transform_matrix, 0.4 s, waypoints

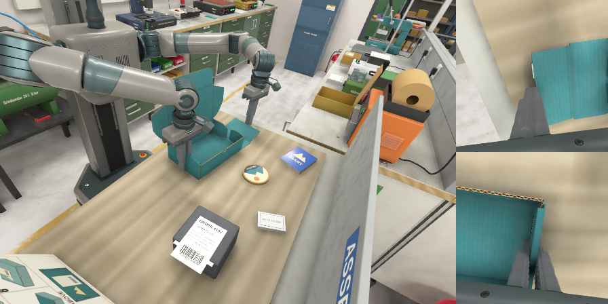R 670 -106 26, 1 0 -100, -2 -100 0, 8. L 674 270 39, 0 -8 -100, -1 -100 8, 0. Base. Camera 1092 -507 584, -42 65 -64, 78 62 12
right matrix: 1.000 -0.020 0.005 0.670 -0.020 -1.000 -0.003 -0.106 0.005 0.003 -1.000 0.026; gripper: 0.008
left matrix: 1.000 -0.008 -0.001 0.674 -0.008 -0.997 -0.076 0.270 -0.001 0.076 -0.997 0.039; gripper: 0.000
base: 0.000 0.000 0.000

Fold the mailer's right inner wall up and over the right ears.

right matrix: 1.000 -0.018 -0.005 0.669 -0.018 -1.000 0.001 -0.105 -0.005 -0.001 -1.000 0.010; gripper: 0.006
left matrix: 1.000 -0.013 -0.002 0.675 -0.012 -0.901 -0.434 0.245 0.004 0.434 -0.901 0.054
